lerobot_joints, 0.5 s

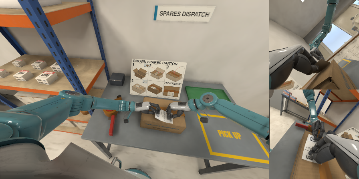R joints 71 28 -92 71 120 -49 -55, 465 -56 120, -22 14 -97, 16 98 11, 0, tips 14 47 120, 23 49 125, 4 46 122. L joints 52 32 -94 68 24 51 31, 457 22 136, 22 -84 -50, -13 49 -86, 1, tips 13 -37 124, 17 -51 125, 3 -56 124. Torso joints 381. Base. Head 22 46. Camera 118 31 658, 64 26 -72, 38 -93 0
{"right_j1.pos": 71.2, "right_j2.pos": 27.9, "right_j3.pos": -92.1, "right_j4.pos": 70.8, "right_j5.pos": 120.3, "right_j6.pos": -49.2, "right_j7.pos": -55.1, "right_grip.pos": 0, "right_thumb_x.pos": 14.1, "right_thumb_y.pos": 46.6, "right_thumb_z.pos": 120.1, "right_index_x.pos": 23.3, "right_index_y.pos": 48.7, "right_index_z.pos": 125.0, "right_middle_x.pos": 3.5, "right_middle_y.pos": 46.3, "right_middle_z.pos": 122.2, "left_j1.pos": 52.4, "left_j2.pos": 32.2, "left_j3.pos": -94.1, "left_j4.pos": 67.8, "left_j5.pos": 24.1, "left_j6.pos": 51.1, "left_j7.pos": 30.6, "left_grip.pos": 1, "left_thumb_x.pos": 13.1, "left_thumb_y.pos": -37.0, "left_thumb_z.pos": 123.9, "left_index_x.pos": 16.7, "left_index_y.pos": -50.6, "left_index_z.pos": 125.3, "left_middle_x.pos": 3.3, "left_middle_y.pos": -56.1, "left_middle_z.pos": 124.2, "t1.pos": 380.9, "forward.pos": 0.0, "left.pos": 0.0, "turn_left.pos": 0.0, "pan.pos": 22.1, "tilt.pos": 46.1}

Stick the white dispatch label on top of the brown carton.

{"right_j1.pos": 70.8, "right_j2.pos": 27.8, "right_j3.pos": -92.2, "right_j4.pos": 70.2, "right_j5.pos": 120.3, "right_j6.pos": -49.4, "right_j7.pos": -55.5, "right_grip.pos": 0, "right_thumb_x.pos": 12.1, "right_thumb_y.pos": 40.6, "right_thumb_z.pos": 121.1, "right_index_x.pos": 24.1, "right_index_y.pos": 50.7, "right_index_z.pos": 125.7, "right_middle_x.pos": 1.6, "right_middle_y.pos": 51.1, "right_middle_z.pos": 126.3, "left_j1.pos": 52.4, "left_j2.pos": 32.2, "left_j3.pos": -94.1, "left_j4.pos": 67.8, "left_j5.pos": 24.1, "left_j6.pos": 51.1, "left_j7.pos": 30.7, "left_grip.pos": 30, "left_thumb_x.pos": 16.6, "left_thumb_y.pos": -21.4, "left_thumb_z.pos": 124.1, "left_index_x.pos": 20.4, "left_index_y.pos": -65.6, "left_index_z.pos": 125.1, "left_middle_x.pos": 4.3, "left_middle_y.pos": -65.7, "left_middle_z.pos": 125.0, "t1.pos": 380.6, "forward.pos": -0.1, "left.pos": 0.2, "turn_left.pos": 0.0, "pan.pos": 22.0, "tilt.pos": 46.1}
